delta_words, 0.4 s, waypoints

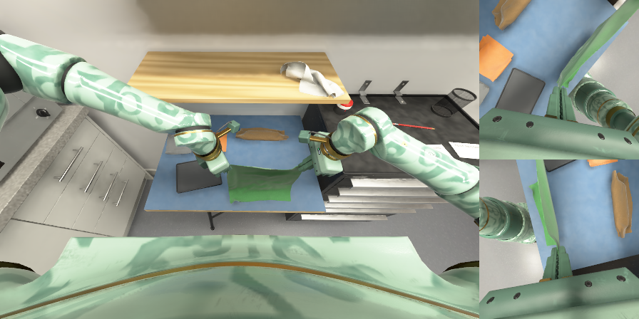R 204 449 252, -25 96 12, 0 -12 99, 2. L -46 450 251, 24 96 12, 44 0 -90, 2. Base. Head 0 58. Camera 1486, 0 85 53, 100 0 0

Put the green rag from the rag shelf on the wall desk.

R left 1 down 79 away 92 tipaway 4 close 2 L right 1 down 80 away 92 tipaway 4 close 2 B500500500
